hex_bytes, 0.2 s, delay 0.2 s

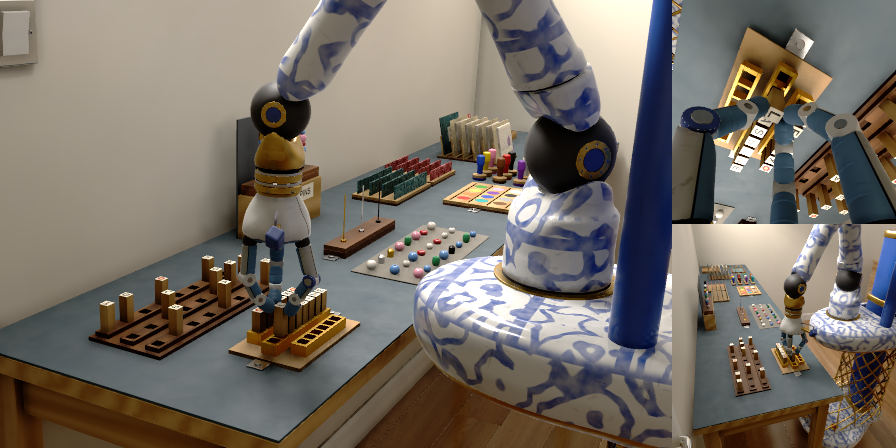R -66 413 1040, -1 100 0, -88 -1 47, 10, tips 0 -24 147, 7 4 146, -7 4 146. Base. Camera 482, 1 28 96, 100 -4 0

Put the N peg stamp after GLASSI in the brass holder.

8017FB8497E5800801FFF800800800800800800800800800800800800
